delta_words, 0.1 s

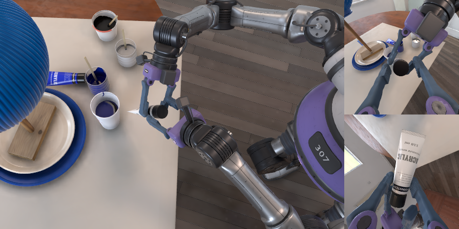R -46 1036 467, -22 64 -74, 85 50 18, 37. L -21 1004 449, -58 51 63, 70 -8 71, 54. Camera 1268, 0 92 40, 100 0 0

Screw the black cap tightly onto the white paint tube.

R up 1 away 1 tipaway 3 cw 1 tipleft 2 close 4 L down 1 near 1 tipaway 7 ccw 13 tipright 15
